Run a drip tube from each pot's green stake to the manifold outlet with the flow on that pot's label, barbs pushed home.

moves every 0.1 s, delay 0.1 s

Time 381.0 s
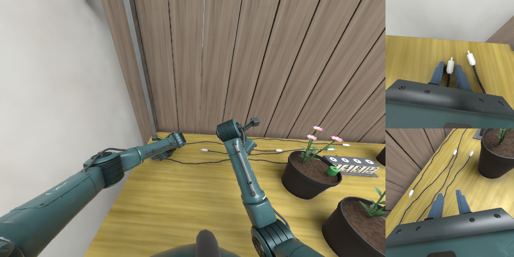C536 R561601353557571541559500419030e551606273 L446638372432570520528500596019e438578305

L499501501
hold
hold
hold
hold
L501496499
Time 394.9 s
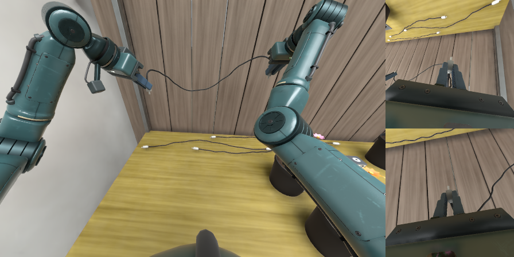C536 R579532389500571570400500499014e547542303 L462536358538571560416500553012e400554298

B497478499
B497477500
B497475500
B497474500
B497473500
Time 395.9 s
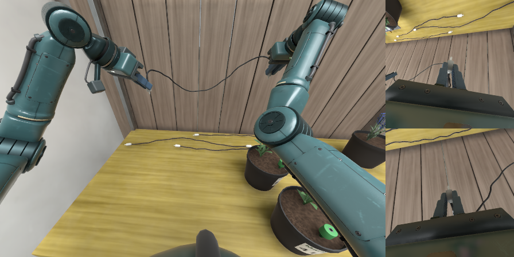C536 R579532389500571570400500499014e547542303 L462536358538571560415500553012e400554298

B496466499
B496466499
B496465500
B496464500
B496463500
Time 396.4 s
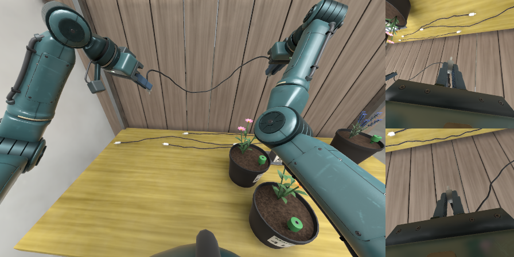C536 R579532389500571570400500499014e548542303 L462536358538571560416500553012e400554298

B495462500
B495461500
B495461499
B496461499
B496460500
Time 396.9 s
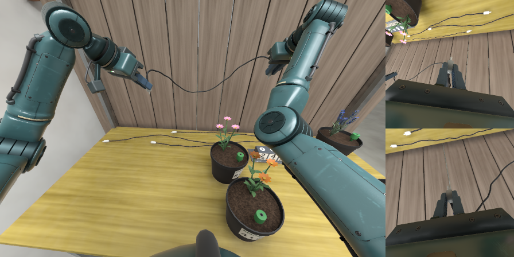C536 R579532389500571570400500499014e547542303 L462536358538571560416500553012e400554298

B495459500
B495459500
B495459500
B495459500
B495459500
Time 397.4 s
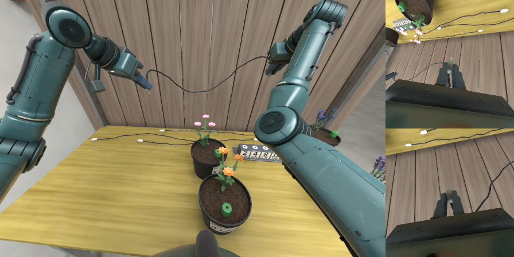C536 R579532389500571570400500499014e547542303 L462536358538571560415500553012e400554298

B495459499
B495458499
B495458500
B495458500
B495458500
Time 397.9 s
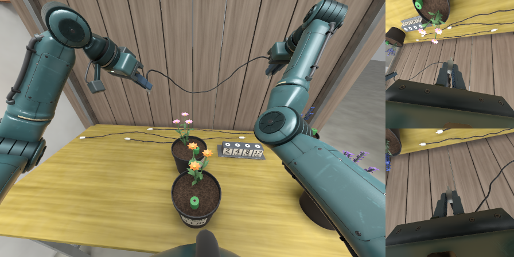C536 R579532389500571570400500499014e547542303 L462536358538571560415500553012e400554298

B495459500
B495459500
B495459499
B495459499
B495460500
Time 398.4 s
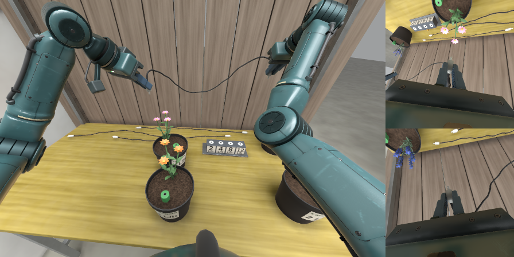C536 R579532389500571570400500499014e547542303 L462536358538571560416500553012e400554298

B495460500
B496461500
B496461500
B495462500
B495463500
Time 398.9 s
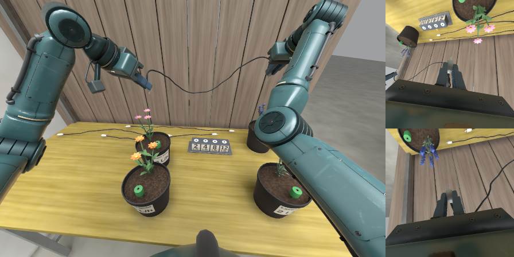C536 R579532389500571570400500499014e547542303 L462536358538571560415500553012e400554298

B496464499
B496464499
B496465500
B496466500
B496467500
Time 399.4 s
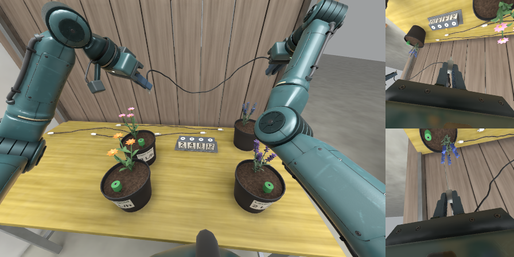C536 R579532389500571570400500499014e547542303 L462536358538571560415500553012e400554298

B496468500
B496469500
B496470500
B497471500
B497472500
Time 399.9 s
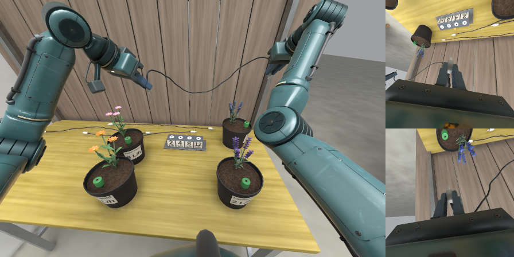C536 R579532389500571571400500499014e547542303 L462536358538571560415500553012e400554298

B497473499
B497475499
B497476500
B497477500
B497478500
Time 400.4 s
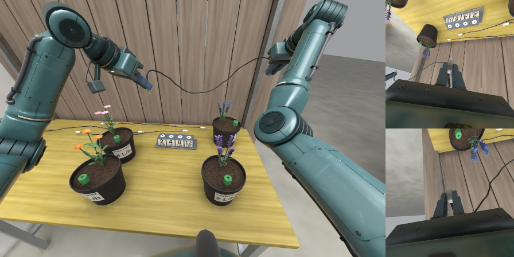C536 R579532389500571570400500499014e547542303 L462536358538571560415500553012e400554298

B498480500
B498481500
B498483500
B498484500
B498486500
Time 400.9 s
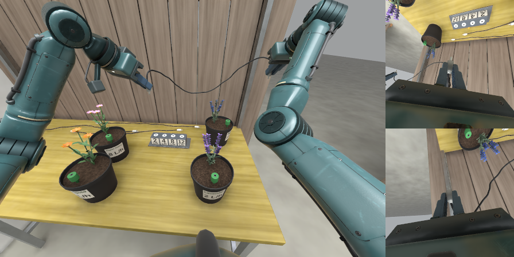C536 R579532389500571570400500499014e547542303 L462536358538571560415500553012e400554298

B498487500
B499489500
B499490500
B499492500
B499493500
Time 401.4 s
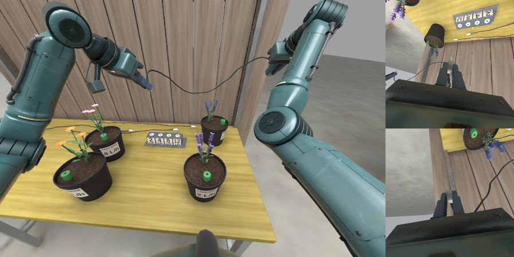C536 R579532389500571570400500499014e547542303 L462536358538571560415500553012e400554298

B499495500
B500496500
hold
hold
hold
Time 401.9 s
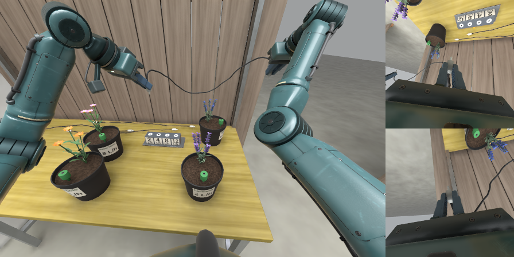C536 R579532389500571570400500499014e547542303 L462536358538571560415500553012e400554298

hold
hold
R497504502500499500500 L501506504
R493510503501498500500 L502513508500499500500
R486518506501496500500e497517500 L504525515500497500500e501506499
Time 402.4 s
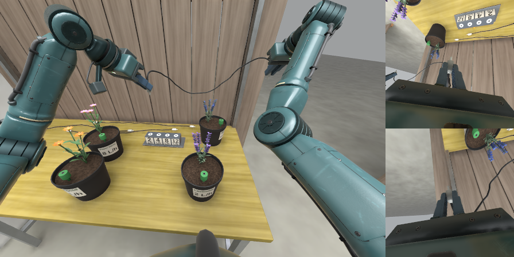C536 R578534390499571571400500498014e546544303 L463539359538571560415500553012e400555298

R481524509501494501500e501524499 L506534521500496500500e502517498
R478529511501493501500e502528498 L507541526500496500500
R477531511502492501500e503530497 L508544527500496500500
R475531510502492500500e504530496 L507544527500496500500
R475531510502492500500e507528496 L507544527501496500500
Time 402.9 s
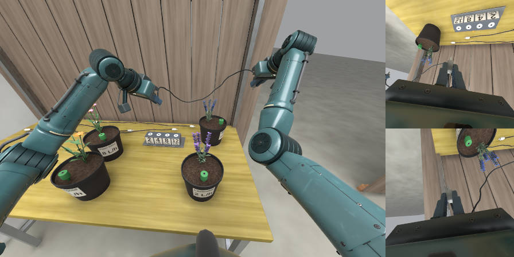C536 R566549395489569572401500485014e548558302 L466560372533571562412500547012e403565297

R475532511502492501500e503524495 L507544528501495500500
R476533511501492501500e504522494 L508545528500495500500
R474532510501492501500e503520494 L508544527500496500500
R475532509502493501500 L507545527500496500500
R475531509502492501500 L507544527500495500500
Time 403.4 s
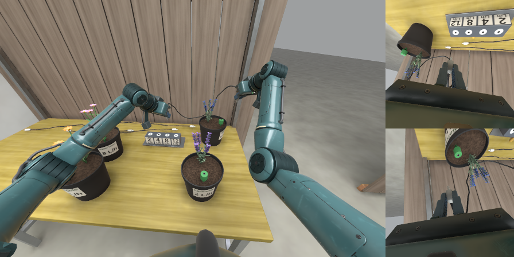C536 R553566400479567571404499472014e549570299 L470585387528571564408500540012e411574298

R475531510502492500500e499512495 L507544527501495500500
R477530509502493500500e503511496 L507541526501496500500
R480527508501494500500e502508497 L506537523500496500500
R485519505501495501500 L504527517500497500500
R490512503501497501500 L503517511
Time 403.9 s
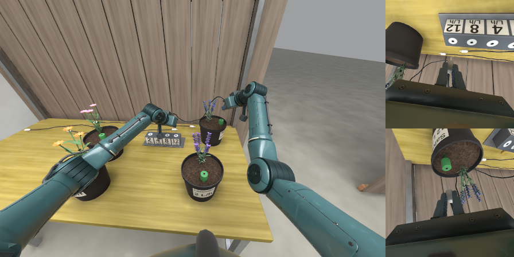C536 R542581404469565570408500460014e549574297 L473605399523571566406500533012e421579300

R495506501 L501507505
R498502500500499500500 L501502502
hold
hold
hold
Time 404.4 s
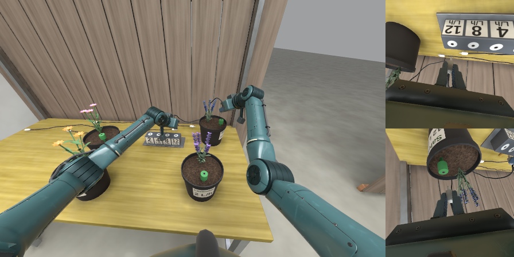C536 R540582405468564569409499459014e549575297 L474608401523571566405500533012e423579301

hold
R502504500500500499500 L500503499
R503508500 L501508499
R503514500 L502513499
R503516500 L502515499
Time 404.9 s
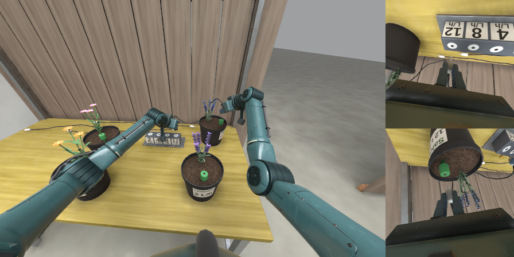C536 R541586405469565570409500459014e549576297 L474610401523571566405500533012e423581300

R502514500 L501513499
R501508500 L501509499
R501503500
hold
R500500500 L500500500
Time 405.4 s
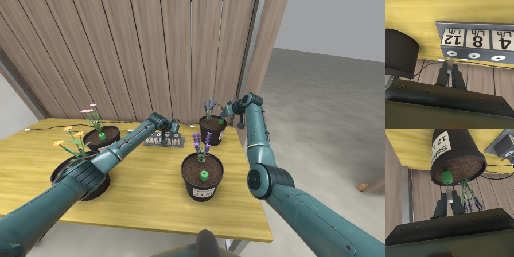C536 R542590405469565570409500459014e549578296 L475614400523571566405500533012e424582300

hold
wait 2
R499502500 L500502500
R498504500 L500504500
R499507500 L500507500
R500509500 L500509500
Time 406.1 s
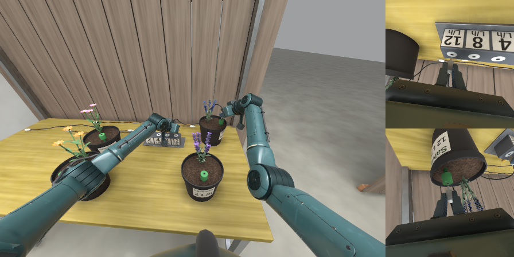C536 R541591405469565569409500459014e549578296 L475616400523571566405500533012e424583299

R500511500 L500511500
R500512500499500500500 L500511501499499500500
R500512500498500499500 L500512500
R500513500 L500512500499500501500
R500514500 L499513500
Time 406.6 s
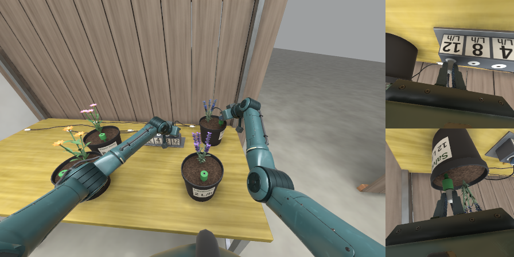C535 R541595405469565570409501459014e550580296 L475620401523571567405500532012e425584299

L500512500497500501500
hold
hold
R499506500498500499516 L500506500499500500518
R500501500499500500500 L500501500500499500500
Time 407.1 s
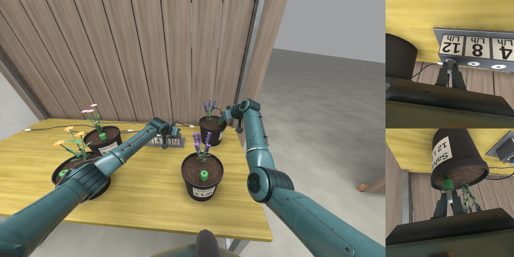C535 R542595406469564570409501459014e550580296 L475620401522571567405500532012e425585299

R500498501500500500500 L500497501
R500495499 L499494499
R502495494 L497496495
R506493490500500499500 L495493490500501501500
R512487485500498496500 L492485485499501503500
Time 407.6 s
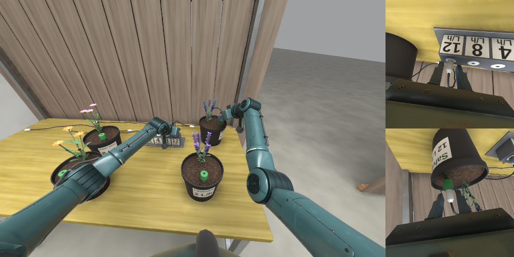C536 R542594403469564570409501459030e549582294 L474619399522571567405500531030e422585297

R517480482499497493500 L490475484498502506500
R522476483498495490500 L488466489497503509500
R524473487497493487500 L487461494496504512500e492473512
R526471491497492485500 L486458498495505514500
R526471492497492484500 L487457500495506514500
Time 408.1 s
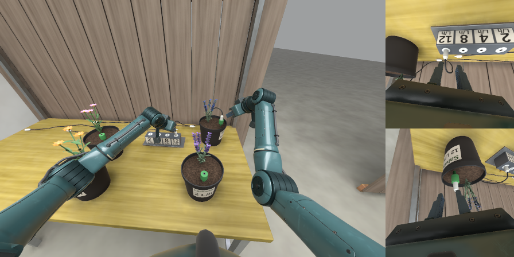C536 R553582395475571566414515451030e555579296 L468603393514577563408487537030e417575301

R526472493497492483500 L486458501495506514500
R526472493497492484500 L486458502496506514500
R525473493498491484500 L485459502496506514500
R524474493498491484500 L485462502496506514500
R524476494498491485500 L485465502496506514500
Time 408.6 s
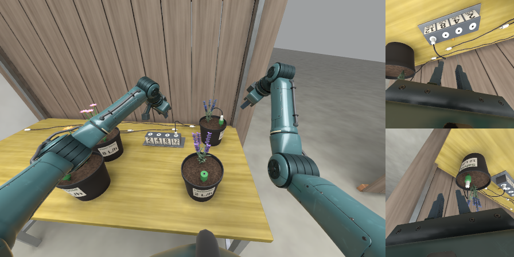C536 R566567392488580559431536437030e565567300 L460580394500583555419468549030e419559307

R523476494498490485500 L484467502495507513500
R521479494497490485500 L484471502495507513500
R519481494497490485500 L484475502495507512500
R517484494497490485500 L483481501495507512500
R516486494497490486500 L483487500495508511500
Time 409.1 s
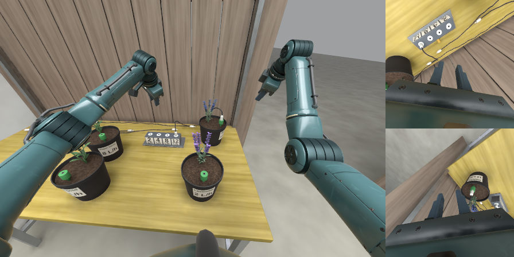C536 R578555388500584554456549425030e572557302 L451564395486587548435455562030e423546310

R513489495496490487500 L484493499495508510500
R511492496496491488500 L485498498495507509500
R507495497497494491500 L488502499496504507500
R504498498498496494500 L492502499497503504500
R502499499
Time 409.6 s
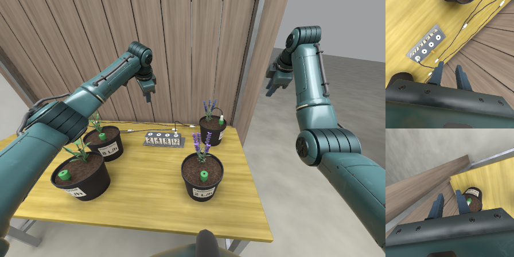C536 R584550386510586550479551417030e575552302 L444562394477588542451452573030e423542310

L499500500500500501500
hold
hold
hold
B500502500
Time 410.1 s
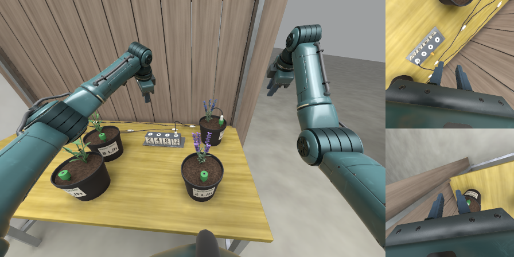C536 R584550386511586550480551416030e575552302 L443562394477588542452452573030e423542310

B500504499
B500506498
B500508498
B500510498
B500512497
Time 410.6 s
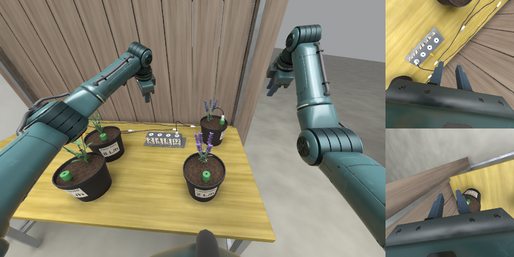C536 R584550386511586550480551416030e575552302 L443562394476588542452452573030e423542310

B500514497
B500516496
B500518496
B500520495
B500522495
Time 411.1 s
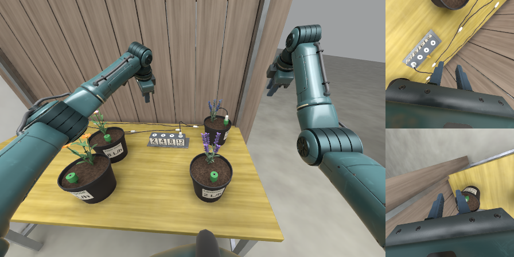C536 R584550386511586550480551416030e575552302 L443562394477588542452452573030e423542310

B500524495
B500525495
B500526494
B500528493
B500530493
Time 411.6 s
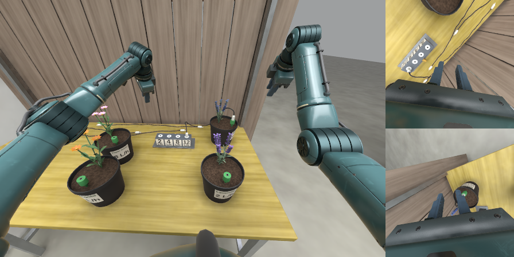C536 R584550386511586550480551416030e575552302 L443562394476588542452452573030e423542310

B500531493
B500532493
B500534492
B500535492
B500536491
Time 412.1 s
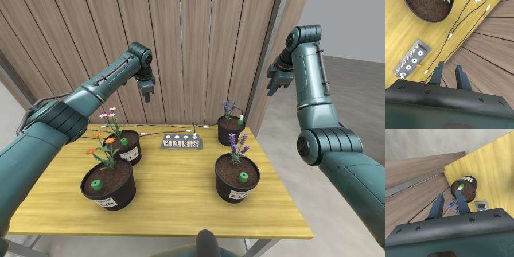C536 R584550386511586550480551416030e575552302 L443562394477588542452452573030e423542310

B500537491
B500538491
B500538492
B500539491
B500540491
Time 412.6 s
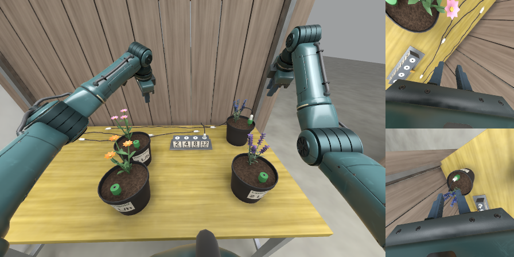C536 R584550386511586550480551416030e575552302 L443562394477588542452452573030e423542310

B500540490
B500541491
B500541491
B500541490
B500541490
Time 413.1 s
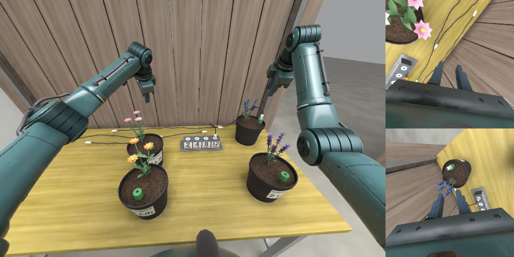C536 R584550386511586550480551416030e575552302 L443562394477588542452452573030e423542310

B500541491
B500541491
B501541490
B501540490
B500540491
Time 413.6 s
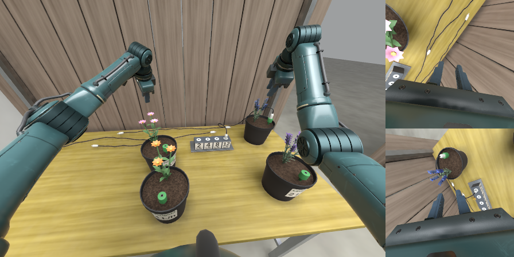C536 R584550386511586550480551416030e575552302 L443562394477588542452452573030e423542310

B500540491
B500539491
B500538491
B500537492
B500536492
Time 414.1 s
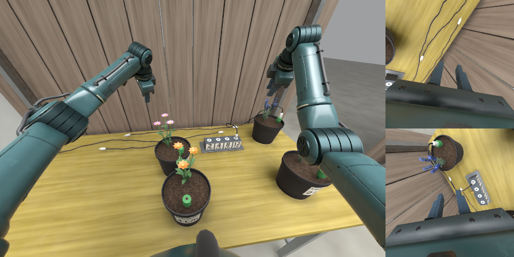C536 R584550386511586550480551416030e575552302 L443562394477588542452452573030e423542310

B500535492
B500534492
B500533492
B500531493
B500530493
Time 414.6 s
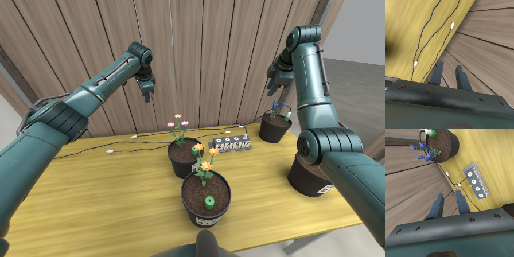C536 R584550386511586550480551416030e575552302 L443562394477588542452452573030e423542310

B500529493
B500527493
B500525494
B500524495
B500522495
